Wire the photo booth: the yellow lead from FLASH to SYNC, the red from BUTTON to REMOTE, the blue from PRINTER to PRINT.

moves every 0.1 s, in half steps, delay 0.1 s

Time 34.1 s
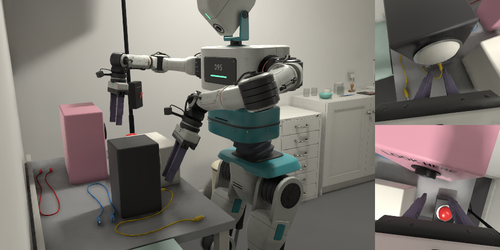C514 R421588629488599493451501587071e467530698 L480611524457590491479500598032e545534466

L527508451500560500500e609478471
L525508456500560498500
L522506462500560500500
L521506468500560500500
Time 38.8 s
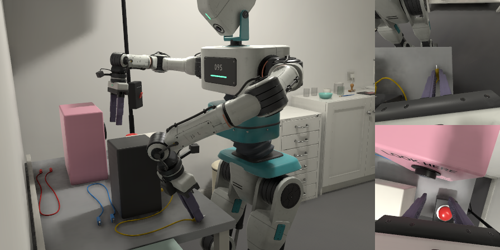C514 R421588629488599493451501587071e467529698 L503630493536590525556500417011e546537465

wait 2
L500482500
L500458500
L503436504498492502500
L505422507498484502500
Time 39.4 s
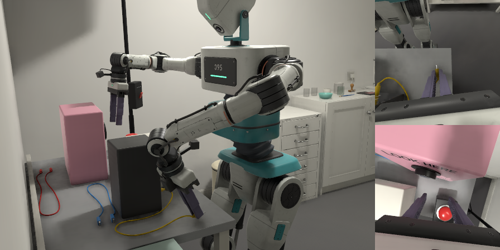C514 R421588629488599493451501587071e467529698 L503626493536590524556500417011e547535465

L510416513497468505500
L515414516493452505500
L517418520493446507500e576460484
L517422520493444507500
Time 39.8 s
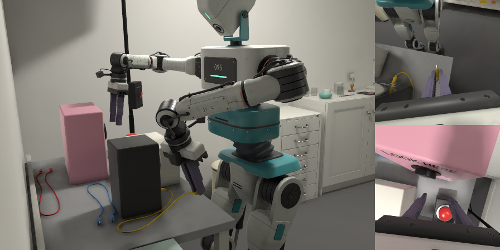C514 R421588629488599493451501587071e467529698 L505608496525593528574500433011e559527461

L517424520490442504500
L517424518488442502500
L517424516488442502500
L519424515490442502500
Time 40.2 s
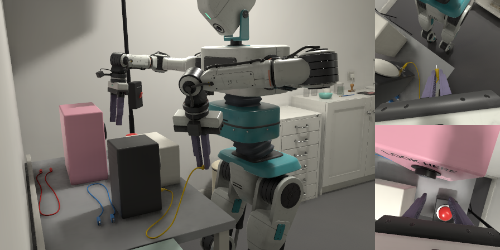C514 R421588629488599493451501587071e467529698 L509591500508596528596500471011e575520459

L519428515490444500500e537474506
L518434513490450498500e525472506
L514450510493462497500e513478506
L509466507495474497500
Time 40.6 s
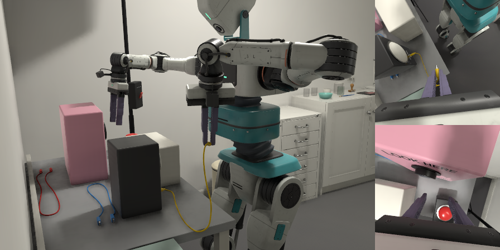C514 R421588629488599493451501587071e467529698 L513575503496598520599501513011e585515460

L505480503498484498500
L502490502498492498500
hold
L500500500500500500500
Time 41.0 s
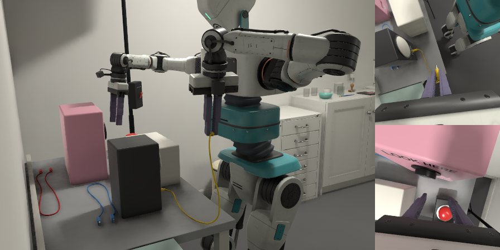C514 R421588629488599493451501587071e467529698 L515569504495598517596500526011e585513461

hold
hold
B500500499
B501500495
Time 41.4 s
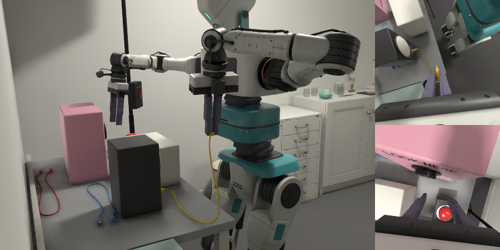C514 R421588629488599493451501587071e467529698 L515569504495598517596500526011e585513461

B502500486
B503500475
R500500502 L498498502 B503500466
L498498502 B504500457
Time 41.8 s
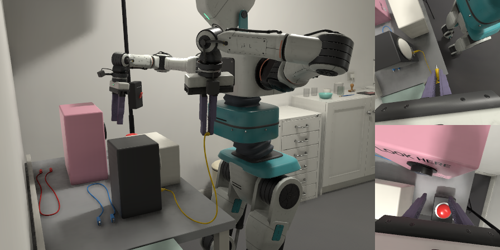C514 R422588635488599493454500589071e470529702 L510570505496598517597500522011e579513459

R500500502 B506500448
L498500500 B507499441
B507499435
R500500502 B508500430
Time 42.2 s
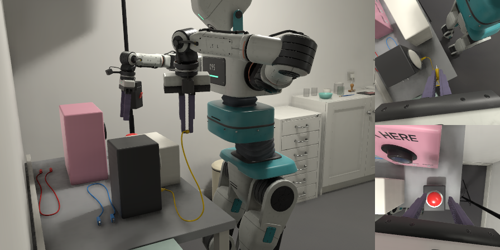C514 R427588655487599495469500595071e486529713 L495569513499598517600500507011e555513457

B508500426
R500500500 B509499424
B509499422
B509499422
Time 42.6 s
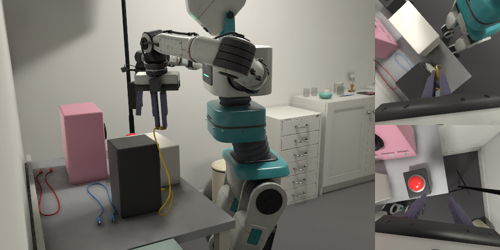C514 R441587682486599498491501600071e512529726 L475569529503598517599500484011e521513460

B508500423
L500500500 B508500426
B508499430
B507499436
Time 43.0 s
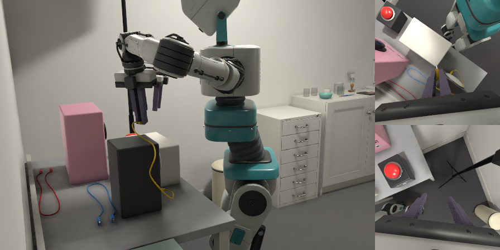C514 R461588706486599501515501599071e541529732 L458569549507598516592500461011e487513472

B506500442
B505500449
B505500457
R498500498 L500500500 B504500466
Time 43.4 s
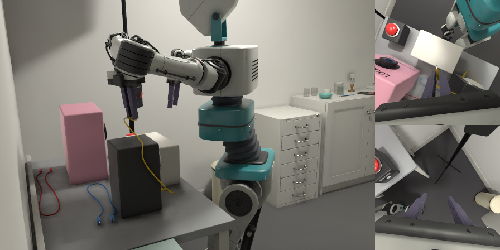C514 R481588721487599504533501595071e563529732 L449569567509598514584500445011e463513486

L500500500 B503500476
B502500486
R498500500 L500500500
hold
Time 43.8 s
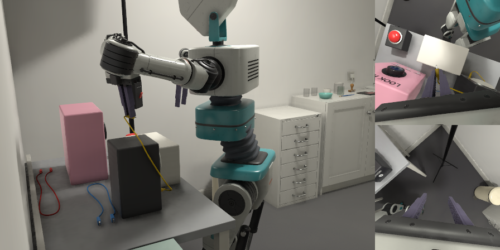C514 R490588726487599505540501592071e573529730 L446569575511599513579500439011e453513493

hold
hold
L500500500
hold
B500500501
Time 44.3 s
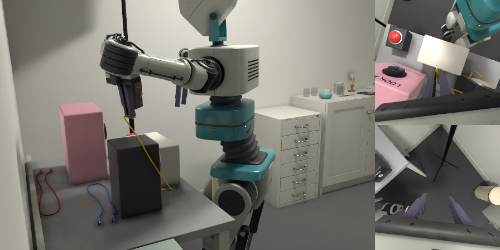C514 R489588726487599505540501592071e572529730 L446570575510598514579500439011e454513493

B500500507
B500500517
B500500529
R498500498 B500500539
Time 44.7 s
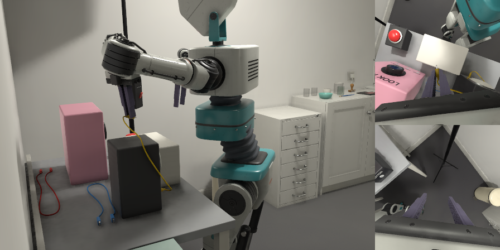C514 R486588724487599505538501593071e569529731 L447569573510598514581500441011e456513490

B500500548
R498500498 L502500498 B500500557
B500500564
B500500569
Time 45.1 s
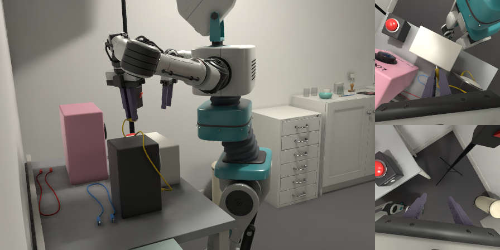C514 R467588714486599503524501597071e548529733 L451570559508598515588500453011e472513479

B500500573
B500500576
B500500577
B500500577
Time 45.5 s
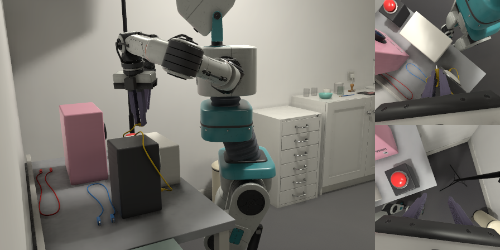C514 R442588694486599500502501600071e517529730 L461569538504598517597500474011e500513465

B500500575
B500500571
B500500566
L500500500 B500500560
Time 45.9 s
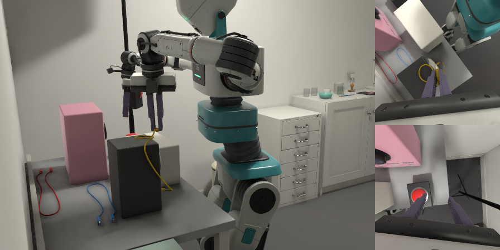C514 R422588667487599497479501598071e486529720 L476570520500598518600500497011e531513458

B500500552
B500500543
R500500502 B500500533
B500500523
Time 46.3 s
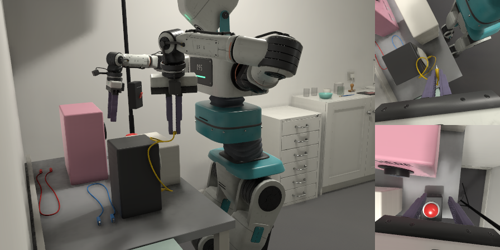C514 R412588646488599495463500593071e466529709 L489570510497598517599500513011e553513458

R500500502 L498500500 B500500512
R500500502
L498500502
hold
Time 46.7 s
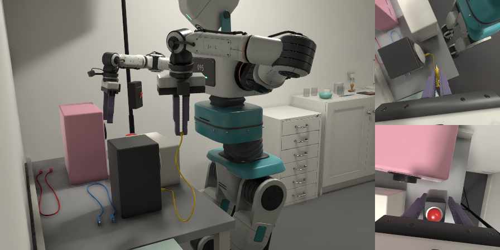C514 R410588641488599494459500591071e462529705 L493570507497598517598500518011e559513458

hold
hold
hold
hold
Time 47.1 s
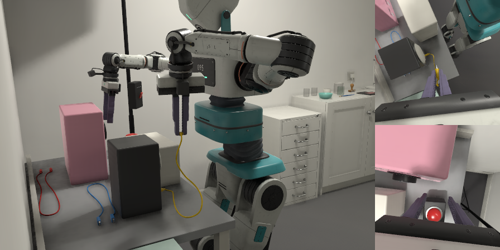C514 R410588641488599494459501591071e462529705 L493570508497598517598500518011e559513458

hold
hold
hold
hold
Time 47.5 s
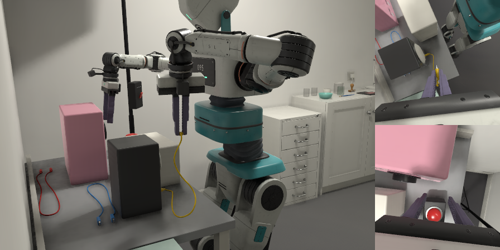C514 R410588641488599494459501591071e462529705 L493570508497598517598500518011e559513458

hold
hold
hold
hold
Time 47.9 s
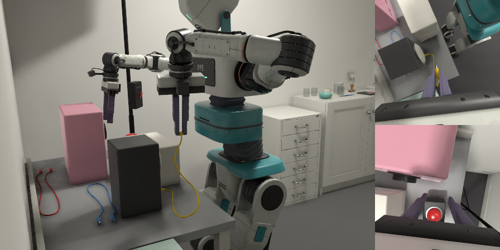C514 R410588641488599494459501591071e462529705 L493570508497598517598500518011e559513458

hold
hold
hold
hold
